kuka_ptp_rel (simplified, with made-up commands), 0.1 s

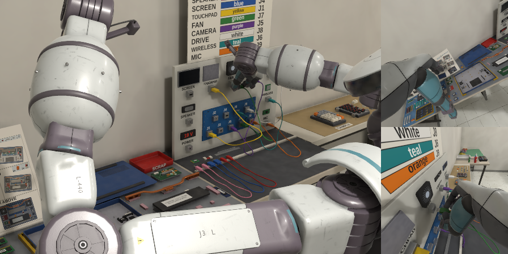R joints 120 41 -83 69 39 -87 130, 1018 -429 246, 58 1 -82, 0 -100 -2, 2, tips 23 42 132, 27 73 136, 9 55 79. L joints 129 77 -55 110 86 -98 30, 609 461 482, 0 0 -100, -100 0 0, 119, tips 21 14 152, 30 -130 154, 6 -130 154. Torso joints 380. Base. Camera -397 959 887, 72 -58 -38, -63 -78 1

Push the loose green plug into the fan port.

R: GRIP(0.0)
